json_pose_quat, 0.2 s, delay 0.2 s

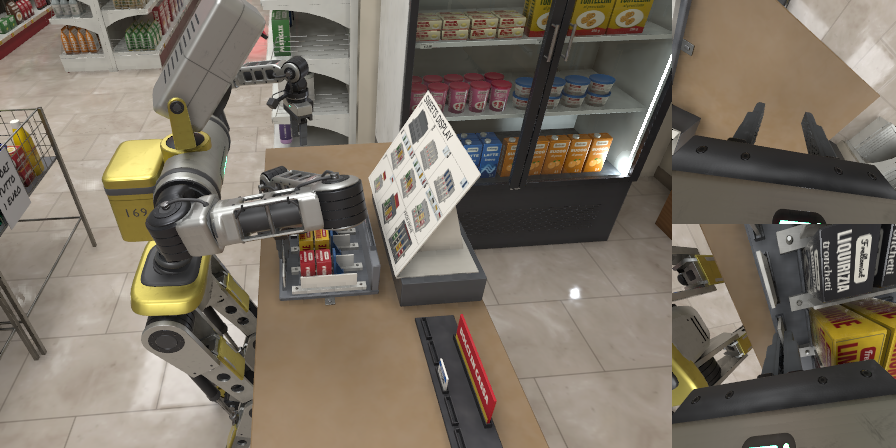R 222 -10 47, 0 0 -100, 100 0 0, 3. L 278 404 151, 0 0 -100, -37 93 0, 53. Base. Camera 276 -941 844, 7 79 -61, 100 -9 -1
{"right": {"position": [0.222, -0.010, 0.047], "rotation": [0.001, 0.706, 0.709, 0.001], "gripper": 0.003}, "left": {"position": [0.278, 0.404, 0.151], "rotation": [0.001, 0.189, -0.982, 0.001], "gripper": 0.053}, "base": [0.000, 0.000, 0.000]}

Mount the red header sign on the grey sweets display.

{"right": {"position": [0.222, -0.010, 0.051], "gripper": 0.016}}
